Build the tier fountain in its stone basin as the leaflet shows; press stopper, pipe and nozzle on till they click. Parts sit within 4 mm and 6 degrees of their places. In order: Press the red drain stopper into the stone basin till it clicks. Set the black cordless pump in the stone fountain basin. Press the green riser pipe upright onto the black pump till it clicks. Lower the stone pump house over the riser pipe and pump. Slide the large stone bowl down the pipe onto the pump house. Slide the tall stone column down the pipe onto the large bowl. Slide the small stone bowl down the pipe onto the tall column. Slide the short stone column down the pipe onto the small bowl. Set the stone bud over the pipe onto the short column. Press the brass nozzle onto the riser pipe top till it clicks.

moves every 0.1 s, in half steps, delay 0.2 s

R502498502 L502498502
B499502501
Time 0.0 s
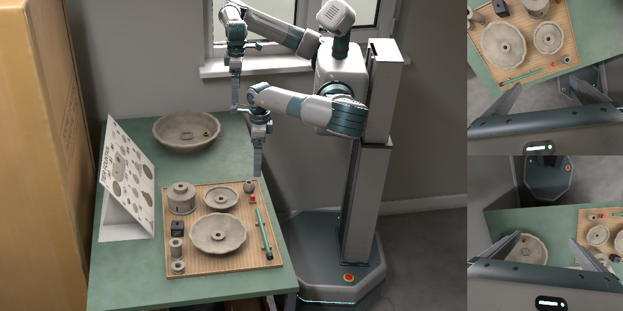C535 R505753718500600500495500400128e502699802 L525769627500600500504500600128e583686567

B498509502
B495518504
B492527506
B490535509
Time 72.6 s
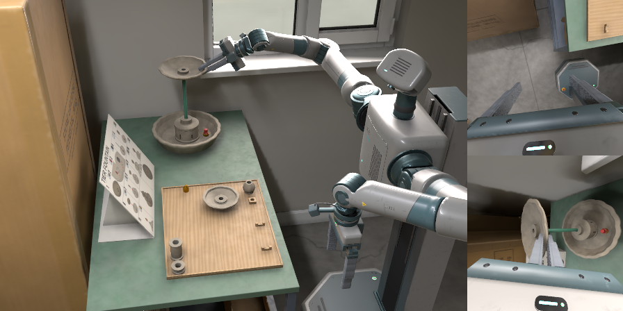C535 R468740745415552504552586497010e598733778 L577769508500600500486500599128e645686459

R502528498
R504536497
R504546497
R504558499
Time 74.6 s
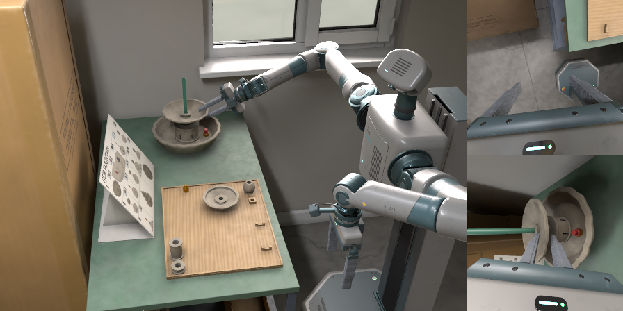C535 R468790745414551504551586498031e601737778 L577769508500600500486500599128e645686459

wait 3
R502500500
hold
R502500500
hold
hold
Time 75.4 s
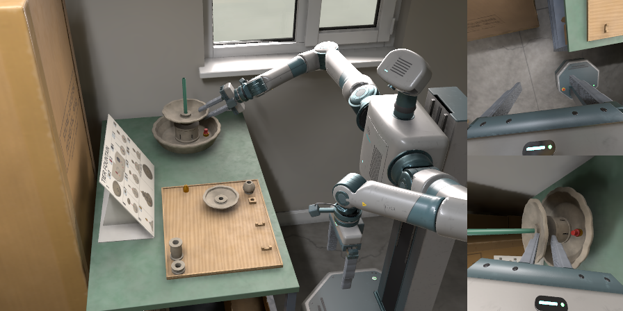C535 R468791745414551504551586498031e601737778 L577769508500600500486500599128e645686459

R514492500
R528484499
R548470498
R560462494
R556460485
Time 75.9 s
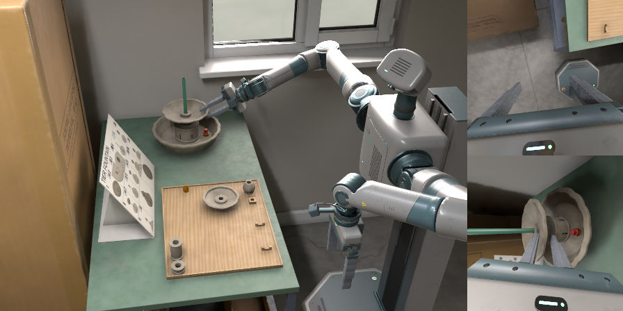C535 R471789745414551504551586497031e604735779 L577769508500600500486500599128e645686459

R543464466
R516474437502498498500
R495482408
R476490380505492495500
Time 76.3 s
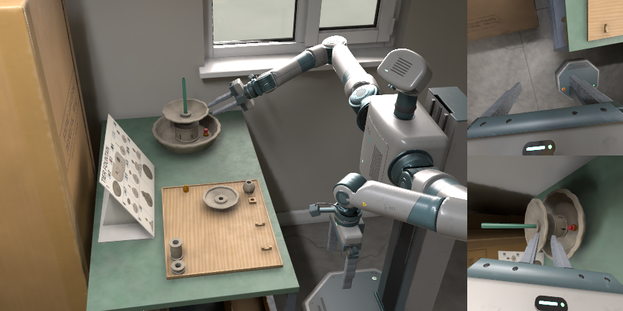C535 R478784741414551504551586498031e608732780 L577769508500600500486500599128e645686459

R467494364511488492535e391556476
R464498354516482487500e377554466
R463502350520476485500
R461504350523474482500
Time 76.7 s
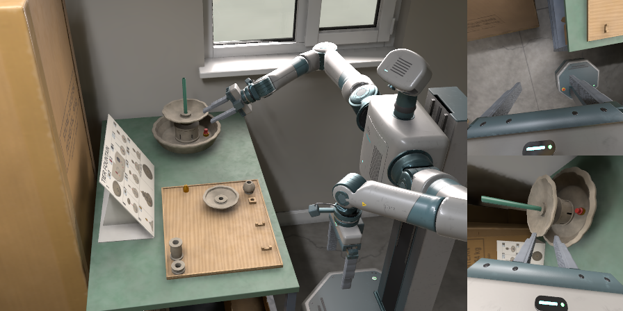C535 R474783722416554502554584504066e594740776 L577769508500600500486500599128e645686459

R461506350523472482500
R463506350525472482500
R465508350525472482500e360524414
R465508352525472482500e362516403
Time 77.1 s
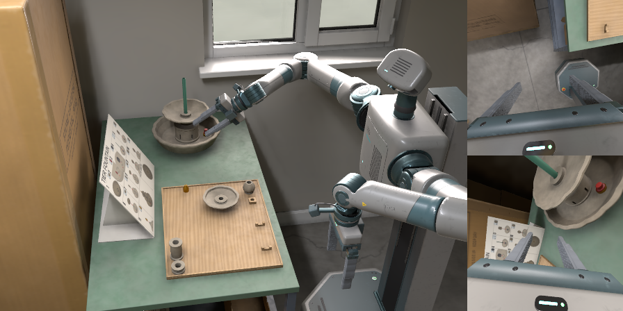C535 R467784698422562497560577523066e573747767 L577769508500600500486500599128e645686459

R465508352523472482500e367502396
R466508354523474482500
R468510353523474482500
R470510353523472482500
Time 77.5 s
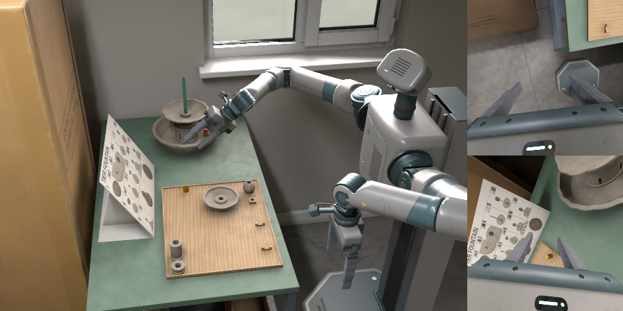C535 R462786675429570495563566542066e552748752 L577769508500600500486500599128e645686459

R471510353525472482500
R471510353525472482500e402482360
R473510352523472482500e409474353
R475512352523472482500
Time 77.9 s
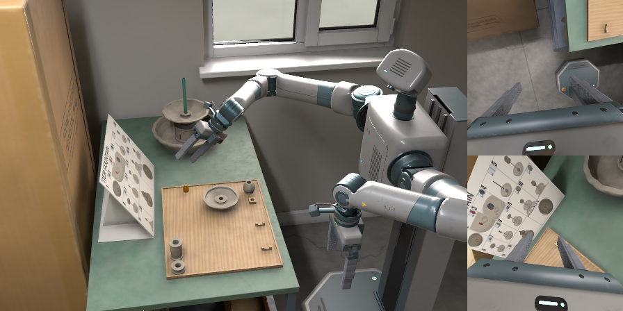C535 R456788652437578495561553559066e534747731 L577769508500600500486500599128e646686459

R476512354523472482500
R478512354523472482500
R480512355523474482500
R484512353523472482500
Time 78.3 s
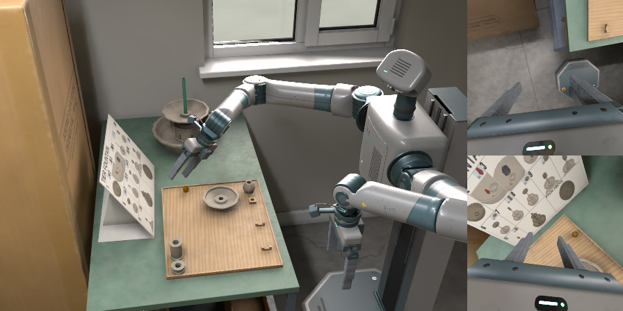C535 R452790629447585497556537574066e523743708 L577769507500600500486500599128e646686459

R486512354523472482500
R490514354523472482500
R494514355523472482500
R500516356524474484500
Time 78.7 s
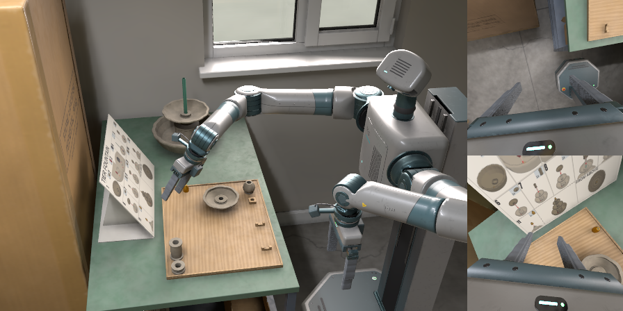C535 R449793605456590502547521586066e517740680 L577769507500600500486500599128e646686459

R507516357522474484500
R515518370518478487500
R519518385514482489500
R526516411509488494500
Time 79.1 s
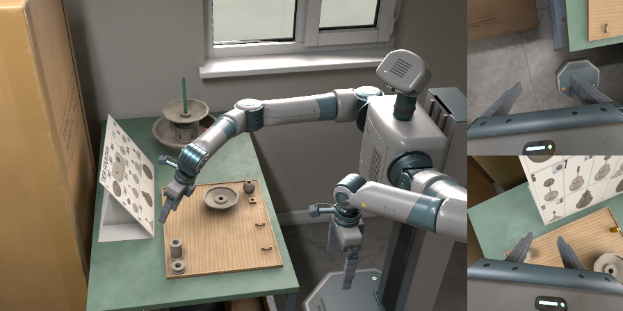C535 R449796583465593508536506593066e519737649 L577769507500600500486500599128e646686460

R527514433
R527512457502496500500
R524512474
R522510484
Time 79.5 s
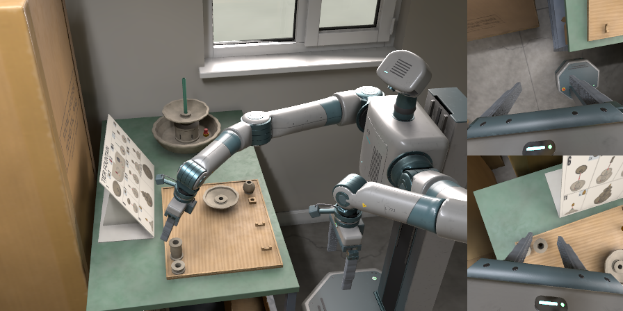C535 R453798570467594510531500595066e524737633 L577769507500600500486500599128e646686460

R519508493
R516506497
R510506500
hold
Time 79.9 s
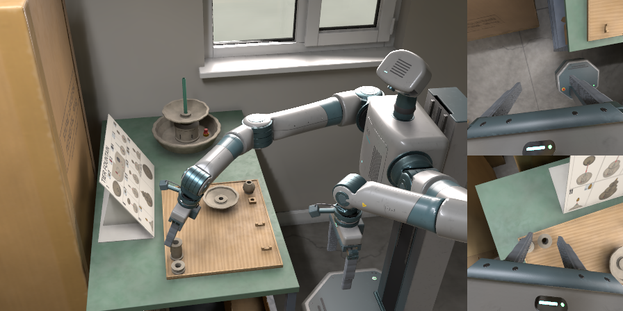C535 R456800567467594510530500595066e525739633 L577769507500600500486500599128e646686460

hold
hold
hold
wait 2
R503498506
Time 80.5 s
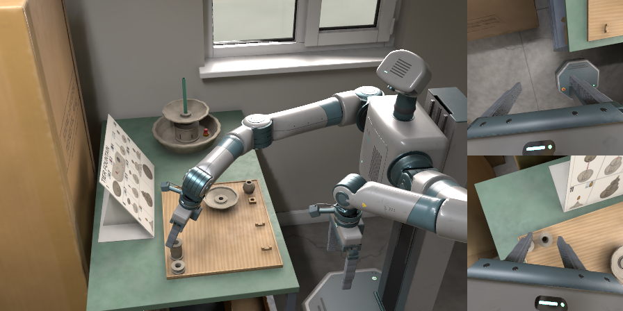C535 R457801567467594510531500595066e524739633 L577769507500600500486500599128e646686460

R503498508
hold
hold
hold
hold
